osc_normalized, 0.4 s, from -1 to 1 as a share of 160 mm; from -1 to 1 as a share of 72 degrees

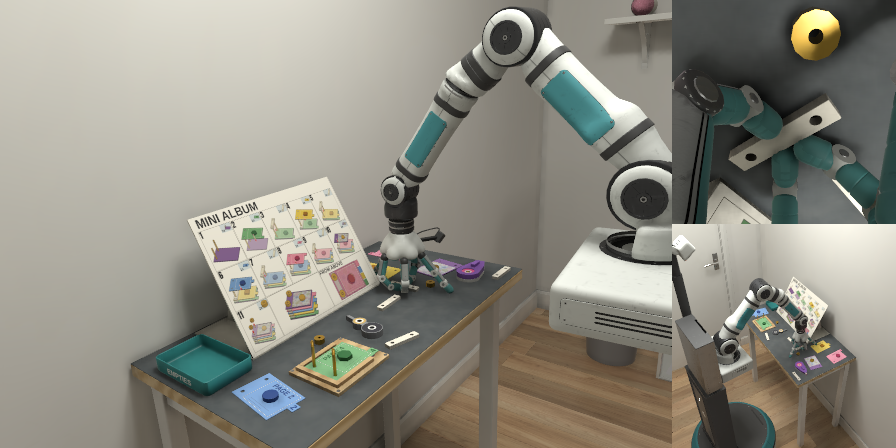R 565 -39 802, 0 -1 -100, 4 100 -1, 15, tips 0 -16 132, 105 -34 136, 8 13 132, -8 13 132, -106 -34 136. Base. Camera -28 1002 1339, 58 -76 -29, -81 -58 -7

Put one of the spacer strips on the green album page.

[0.003, -0.003, 0.028, 0.000, 0.000, 0.000, 1.00, 0.000, 0.000, 0.000, 0.000, 0.000, 0.000, 0.000, 0.000, 0.000, -0.003, -0.007, -0.002, 0.005, 0.002, 0.008, 0.000, 0.000, 0.000]
